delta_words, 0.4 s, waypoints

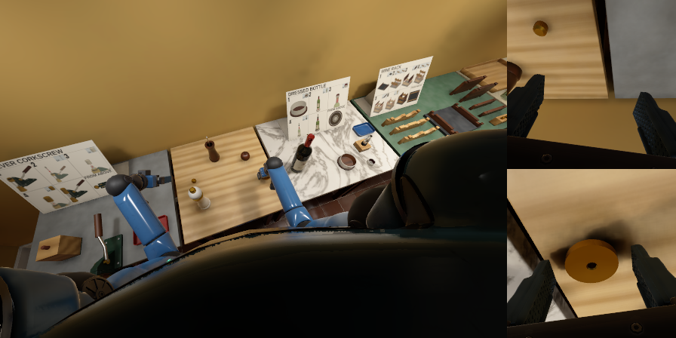R 74 871 422, -8 97 25, -95 0 -30, 80. L -445 719 327, 0 87 50, -100 0 0, 94. Base. Camera 897, 0 88 47, 100 0 0

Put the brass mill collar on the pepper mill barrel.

R down 8 away 1 tipaway 0 L right 0 B500500500
